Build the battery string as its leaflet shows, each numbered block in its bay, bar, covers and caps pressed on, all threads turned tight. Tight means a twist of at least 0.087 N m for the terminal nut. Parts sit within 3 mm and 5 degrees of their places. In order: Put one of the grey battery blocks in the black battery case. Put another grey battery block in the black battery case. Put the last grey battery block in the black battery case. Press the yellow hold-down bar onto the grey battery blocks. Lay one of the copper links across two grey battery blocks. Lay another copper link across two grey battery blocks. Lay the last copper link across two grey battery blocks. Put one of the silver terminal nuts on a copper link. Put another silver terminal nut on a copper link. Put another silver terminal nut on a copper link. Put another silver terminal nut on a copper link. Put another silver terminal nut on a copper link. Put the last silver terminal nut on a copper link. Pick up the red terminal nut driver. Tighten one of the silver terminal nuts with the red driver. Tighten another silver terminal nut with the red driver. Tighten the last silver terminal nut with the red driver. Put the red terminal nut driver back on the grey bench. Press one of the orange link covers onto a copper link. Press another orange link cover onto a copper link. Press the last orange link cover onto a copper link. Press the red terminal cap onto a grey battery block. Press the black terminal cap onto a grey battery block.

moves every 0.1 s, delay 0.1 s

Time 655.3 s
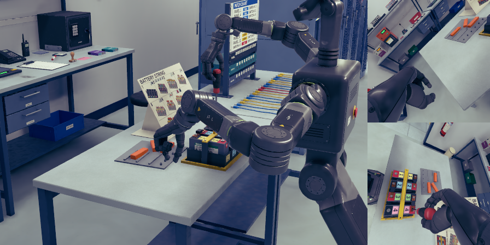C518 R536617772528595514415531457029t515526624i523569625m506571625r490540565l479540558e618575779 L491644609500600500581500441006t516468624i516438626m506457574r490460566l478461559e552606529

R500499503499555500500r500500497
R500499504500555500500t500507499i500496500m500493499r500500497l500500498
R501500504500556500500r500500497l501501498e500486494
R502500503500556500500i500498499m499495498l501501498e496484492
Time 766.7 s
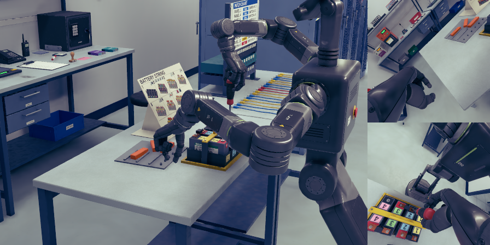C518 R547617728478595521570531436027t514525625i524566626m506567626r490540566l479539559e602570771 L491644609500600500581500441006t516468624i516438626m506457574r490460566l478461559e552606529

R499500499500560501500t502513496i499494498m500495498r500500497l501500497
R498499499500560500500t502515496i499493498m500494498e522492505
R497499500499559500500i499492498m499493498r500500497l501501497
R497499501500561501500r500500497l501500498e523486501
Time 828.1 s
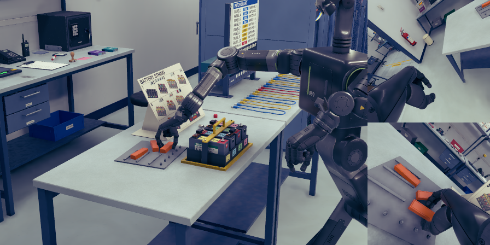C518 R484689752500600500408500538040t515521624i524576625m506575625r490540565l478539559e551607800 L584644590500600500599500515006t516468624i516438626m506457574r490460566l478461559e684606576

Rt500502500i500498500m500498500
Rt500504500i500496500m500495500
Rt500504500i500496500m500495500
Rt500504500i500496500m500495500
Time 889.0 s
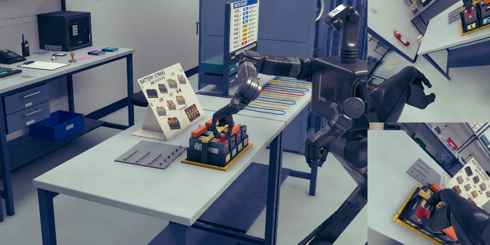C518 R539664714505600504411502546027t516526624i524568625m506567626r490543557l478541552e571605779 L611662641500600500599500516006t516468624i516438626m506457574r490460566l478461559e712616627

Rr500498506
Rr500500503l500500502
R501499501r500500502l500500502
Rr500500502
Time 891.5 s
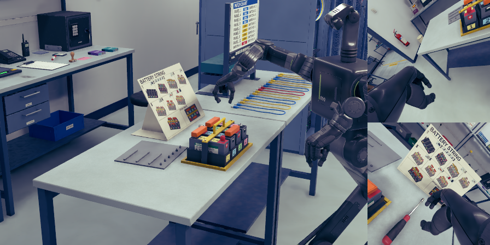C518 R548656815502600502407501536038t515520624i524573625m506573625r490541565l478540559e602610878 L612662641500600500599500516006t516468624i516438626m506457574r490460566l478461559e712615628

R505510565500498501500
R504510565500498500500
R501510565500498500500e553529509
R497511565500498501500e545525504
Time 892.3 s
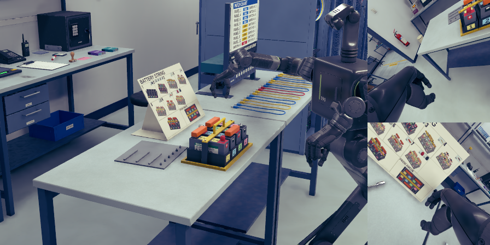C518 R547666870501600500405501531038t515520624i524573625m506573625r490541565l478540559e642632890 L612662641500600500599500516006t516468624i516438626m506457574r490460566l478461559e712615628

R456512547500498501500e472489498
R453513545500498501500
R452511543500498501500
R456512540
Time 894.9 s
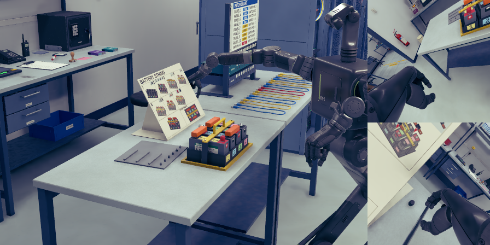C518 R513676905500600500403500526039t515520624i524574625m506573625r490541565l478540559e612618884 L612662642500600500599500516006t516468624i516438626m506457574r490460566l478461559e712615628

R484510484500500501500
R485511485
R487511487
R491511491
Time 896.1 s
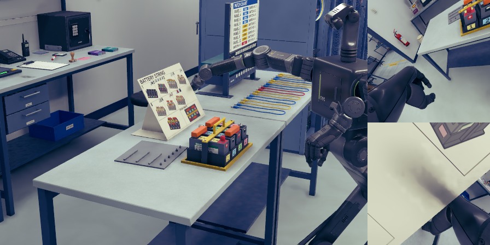C518 R504690896499600500403499526039t515520624i524574625m506573625r490541565l478540559e601618878 L611662641500600500599500516006t516468624i516438626m506457574r490460566l478461559e712615628

hold
hold
hold
R501499500
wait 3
Rt500505500i500495500m500495500
hold
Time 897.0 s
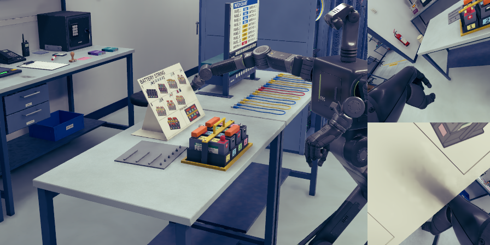C518 R504690897499600500403499526039t515520624i524574625m506573625r490541565l478540559e601618878 L611662641500600500599500516006t516468624i516438626m506457574r490460566l478461559e712615628

Rt500505500i500495500m500495500
Rt500505500i500495500m500495500
Rt500504500i500495500m500495500
Rt500504500i500495500m500495500
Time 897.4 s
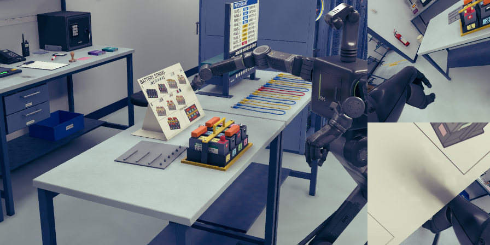C518 R504690897499600500403499526027t515526624i524568625m506567625r490541565l478540559e601618878 L611662641500600500599500516006t516468624i516438626m506457574r490460566l478461559e712615628

Rt500505500i500495500m500495500
Ri500495500m500495500
Rt500505500i500495500m500495500
Rt500500499i500495500m501500500
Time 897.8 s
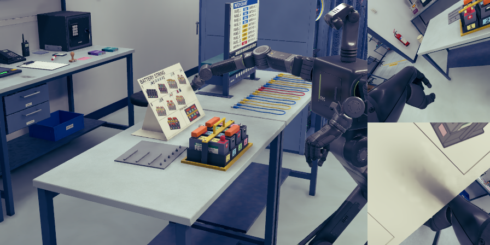C518 R504690897499600500403499526016t515531625i524561625m506561625r490541565l478540559e601618878 L611662641500600500599500516006t516468624i516438626m506457574r490460566l478461559e712615628

Rt500506498i499498499m500498499
Rt501512496i499497498m500496497r500500498l501500498
Rt501514496i499496498m500494497r500500497
Rt501510498i499496499m500495498l501501497
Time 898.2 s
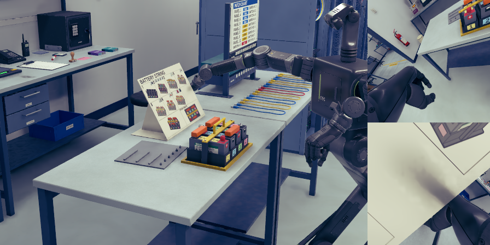C518 R504690897499600500403499526013t515532624i524560625m506560625r490541565l478540559e601618878 L611662641500600500599500516006t516468624i516438626m506457574r490460566l478461559e712615628

Rt501509498r500500497
Rr500500497l500500498
Rt501510497i499495498l500500498
Rr500500497l500500498
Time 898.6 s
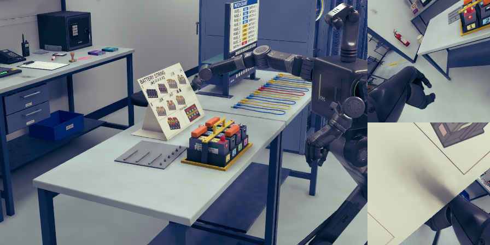C518 R504690897499600500403499526013t515533624i524560625m506560625r490541561l479540556e601618878 L611662641500600500599500516006t516468624i516438626m506457574r490460566l478461559e712615628

Rl500501498
R501495501t501511497m500494498r500501497l500501498
R504486503l500501498
R511477508m499494497l500501498
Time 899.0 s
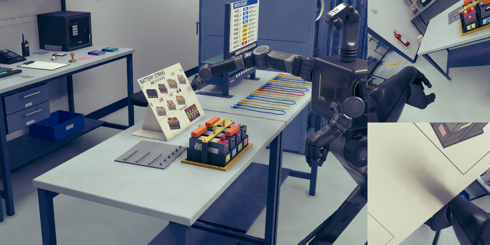C518 R504689897499600500403499526012t515533624i524560625m506560625r490541558l478541553e601618878 L611662641500600500599500516006t516468624i516438626m506457574r490460566l478461559e712615628

R521472514500500499500i499495498r500501499
R531471511t501512496m499493497
R538470499t501513496i499494498r499501499
R542472483500501499500
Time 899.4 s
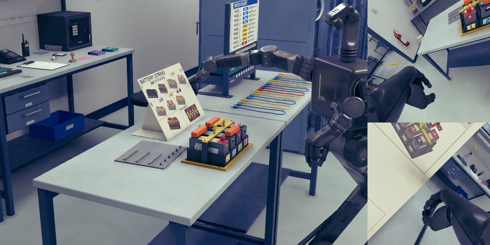C518 R512679901500600500403500526012t515533624i524560625m505560625r490542556l478542551e612619884 L611662641500600500599500516006t516468624i516438626m506457574r490460566l478461559e712615628

R546473470500503499500
R546474462500503500500e545521509
R546475458500503500500e539520505
R542478453500502499500e529516502
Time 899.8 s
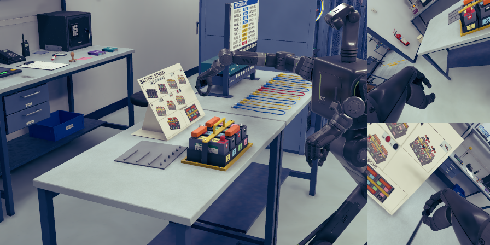C518 R531668891499600500404499529012t515533624i524560625m505560625r490542556l478542551e632626890 L612662642500600500599500516006t516468624i516438626m506457574r490460566l478461559e712615628

R535483447500502498500e517507501
R527488440499502498500e503500500
R518493436499502498500e490494500
R512496433499502499500e479490499
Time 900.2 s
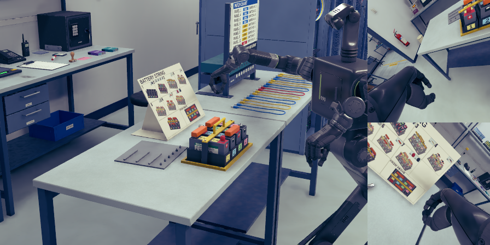C518 R546660870499600501405499532012t515533624i524560625m505560625r490542556l478542551e641631890 L612662641500600500599500516006t516468624i516438626m506457574r490460566l478461559e712615628

R509499432500502499500e468487497
R508499432499502499500
R508499434499502499500
R509499434499502499500
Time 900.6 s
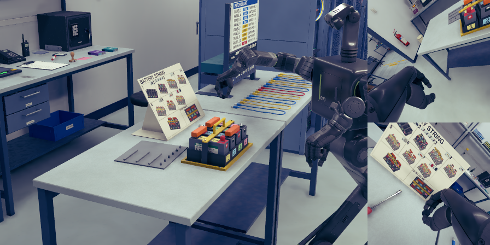C518 R551659843499600501407499536012t515533624i524560625m505560625r490542556l478542551e629625889 L612662641500600500599500516006t516468624i516438626m506457574r490460566l478461559e712615628

R509498434500502499500
R509498434500502499500
R508498435500502499500e438468459
R508498434499502500500e440467448
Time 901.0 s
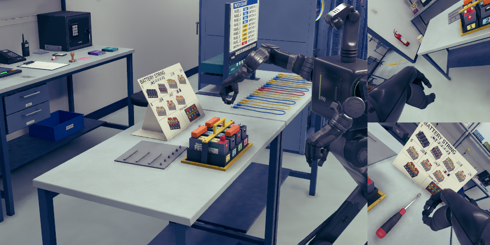C518 R555658815500600501408499539012t515533624i524560625m505560625r490542556l478542551e604613880 L612662641500600500599500516006t516468624i516438626m506457574r490460566l478461559e712615628

R508497434499502500500
R509498434499502500500
R510498434500502499500e458476427
R509498436500502500500e470470425
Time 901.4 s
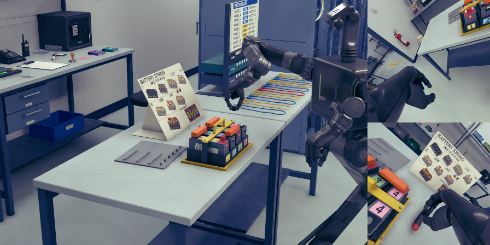C518 R558658788499600500409499541012t515533624i524560625m505560625r490542556l478542551e581601856 L612662641500600500599500516006t516468624i516438626m506457574r490460566l478461559e712615628

R509497438500502500500e482466426
R507501450499502500500e490478440
R505506469
R502510487
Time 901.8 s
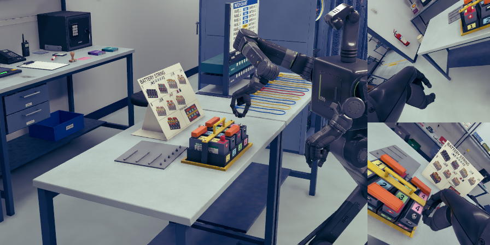C518 R562657762499600501410499544012t515533624i524560625m505560625r490542556l478542551e571590826 L611662641500600500599500516006t516468624i516438626m506457574r490460566l478461559e712615628

R500505498
hold
hold
hold
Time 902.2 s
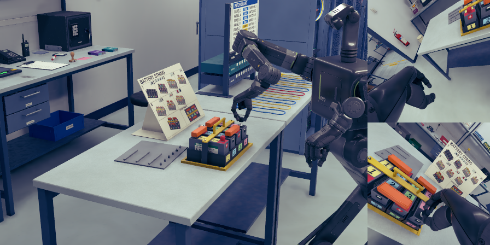C518 R562660759500600500411500545012t515533624i524560625m505560625r490542556l478542551e570591821 L611662641500600500599500516006t516468624i516438626m506457574r490460566l478461559e712615627

hold
hold
R499500502
hold
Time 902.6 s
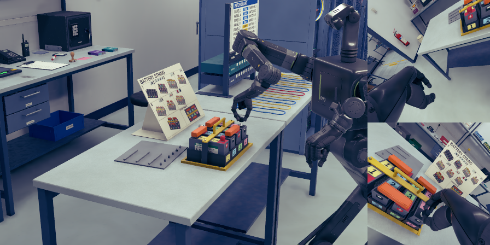C518 R562660758499600500410499544012t515533624i524560625m505560625r490542556l478542551e570591821 L612662641500600500599500516006t516468624i516438626m506457574r490460566l478461559e712615628

R500500502
hold
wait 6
R500502501504500500500e500496492
R500504501507501500500e501492483
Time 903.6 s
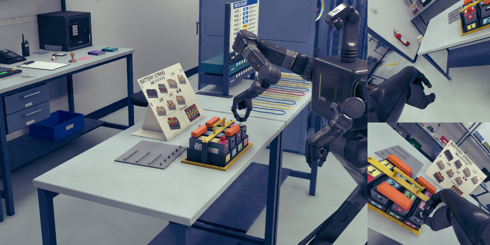C518 R562660759499600500410500544012t515533624i524560625m505560625r490542556l478542551e570591822 L611662641500600500599500516006t516468624i516438626m506457574r490460566l478461559e712615628

R499504500e502491485
R499504500502500500500e502493492
hold
hold
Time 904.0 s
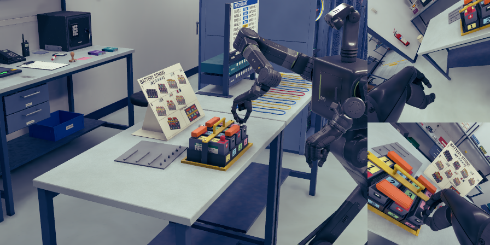C518 R562662759499600507411496545012t515533624i524560625m505560625r490542556l478542551e571588817 L611662641500600500599500516006t516468624i516438626m506457574r490460566l478461559e712615628

hold
R500500501
Rt500515495i498493498m500492497r500501500
R500503501t501519493i498491497m500490495
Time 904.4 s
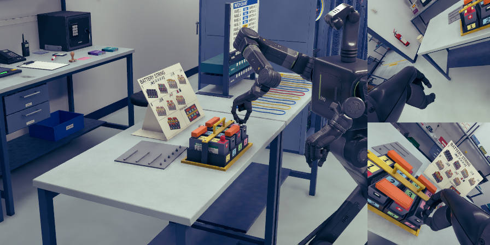C518 R562662759500600507411496545012t515533624i524560625m505560625r490542556l478542551e571588817 L611662641500600500599500516006t516468624i516438626m506457574r490460566l478461559e712615628

R500505501
R500507501t502519493i498490497
R500507501
R500507501
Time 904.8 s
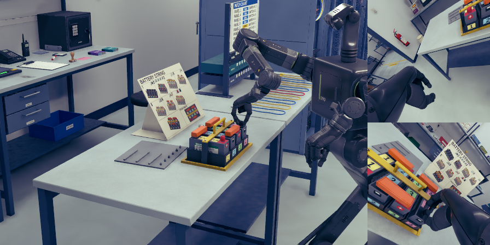C518 R562664759500600507411496545011t515534624i523559625m506559625r490543556l478542551e570589816 L611662641500600500599500516006t516468624i516438626m506457574r490460566l478461559e712615628

R500508501
R500508501
hold
hold
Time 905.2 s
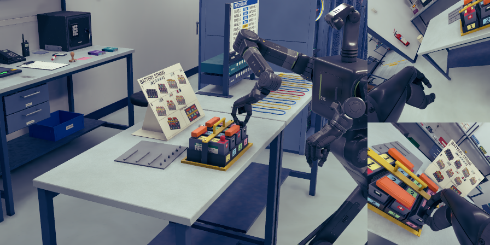C518 R562665759499600507411496545010t514534623i523559625m505560624r490543556l478542551e570590816 L612662641500600500599500516006t516468624i516438626m506457574r490460566l478461559e712615628

R500504502
R500501502
R500498501
R500496501
R500496501
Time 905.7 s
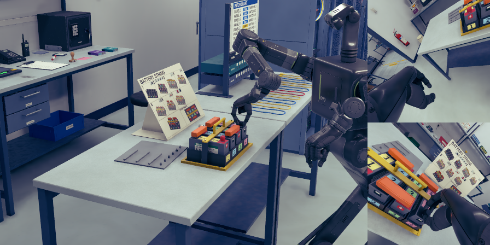C518 R562665759500600507411496545011t514534624i523560625m506560624r490543556l478542551e570589816 L611662641500600500599500516006t516468624i516438626m506457574r490460566l478461559e712615628

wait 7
Rt501510497i499494498m500494498
Rt500501500i500499500m500499500
Rt500499500i500501500m500501500
Rt500499500i500502500m500501500
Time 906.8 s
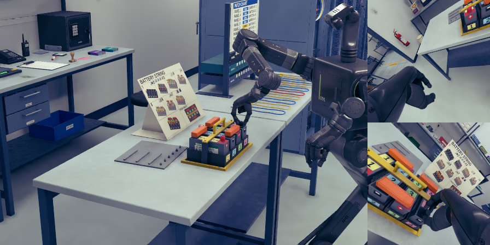C518 R562664759500600507411496545013t514532624i524560626m506561625r490543556l478542551e570589816 L611662641500600500599500516006t516468624i516438626m506457574r490460566l478461559e712615628

Rt500499499i500502499m500502499
Rt500498499i500502499m500502499
Rt501492500i500509500m500508500r500499502l500499501
Rm500508500r500498506l501498505
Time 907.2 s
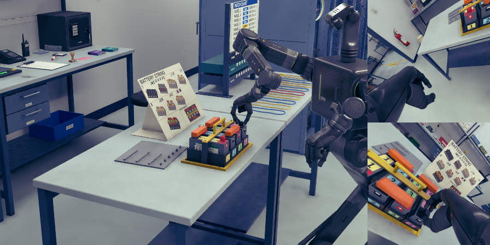C518 R562664759499600507411496545018t514530623i524563625m506564625r490543556l478542551e570589816 L612662641500600500599500516006t516468624i516438626m506457574r490460566l478461559e712615628

Rt501494501r500499504l500499503
Rr500497504l501498505
Rm501501500r500498504l501499504
Rt500499500
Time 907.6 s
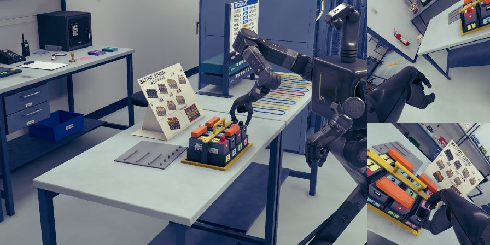C518 R562664759500600507411496545033t515523624i524571625m506571625r490540562l478540556e570589816 L611662641500600500599500516006t516468624i516438626m506457574r490460566l478461559e712615628

hold
Rr500501502l500500501
R500494501l500500501
R500483501
R499472507500497500500
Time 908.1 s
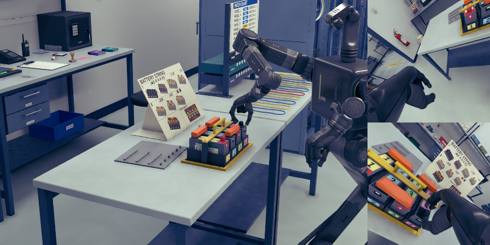C518 R562663759500600507411496545034t515522624i524571625m507571625r490540566l479539559e570589816 L611662641500600500599500516006t516468624i516438626m506457574r490460566l478461559e712615628

R496468519499492500500e513483533
R494469534499485500500
R492475548498478500500
R490479556498474500500
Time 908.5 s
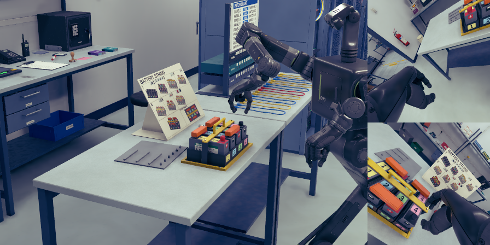C518 R561651765499600506406497534034t515522624i524571625m507571625r490540566l479539559e575583830 L611662641500600500599500516006t516468624i516438626m506457574r490460566l478461559e712615628

R490481557498474499500
R491484548499477499500
R493488535499483500500
R496493522500489500500
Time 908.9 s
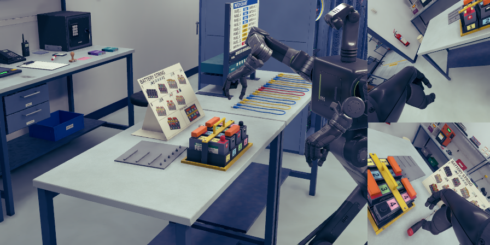C518 R557643788498600502400498499034t515522624i524571625m507571625r490540566l479539559e592594866 L612662642500600500599500516006t516468624i516438626m506457574r490460566l478461559e712615628

R498497509
R498499502
R498500499500500500500
R499500500
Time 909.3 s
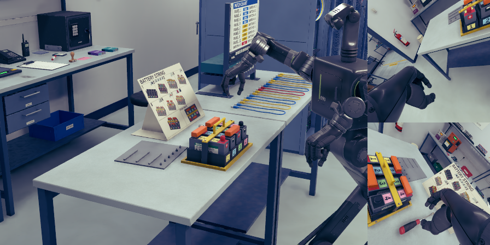C518 R556641793498600502401498489034t515522624i524571625m507571625r490540566l479539559e598600873 L612662641500600500599500516006t516468624i516438626m506457574r490460566l478461559e712615628

hold
hold
hold
hold
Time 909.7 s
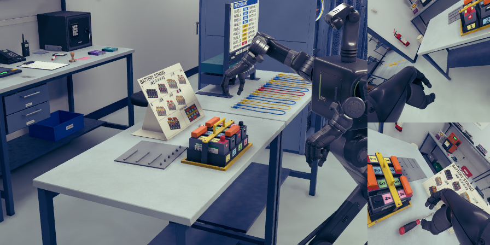C518 R556641794498600502401498489034t515522624i524571625m507571625r490540566l479539559e598600873 L612662641500600500599500516006t516468624i516438626m506457574r490460566l478461559e712615628

hold
hold
hold
hold
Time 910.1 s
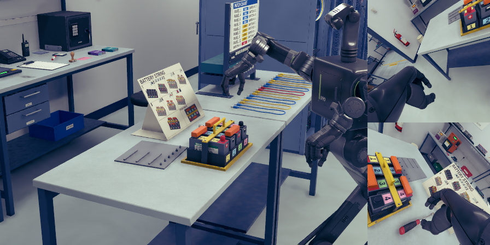C518 R556641793498600502401498489034t515522624i524571625m507571625r490540566l479539559e598600873 L612662641500600500599500516006t516468624i516438626m506457574r490460566l478461559e712615628

hold
hold
hold
hold
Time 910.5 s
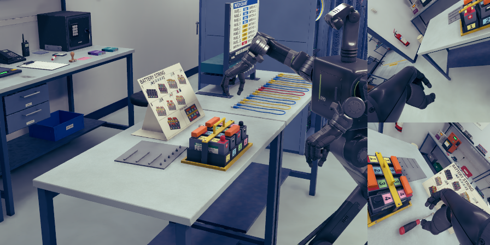C518 R556641793498600502401498489034t515522624i524571625m507571625r490540566l479539559e598600873 L612662641500600500599500516006t516468624i516438626m506457574r490460566l478461559e712615628

done
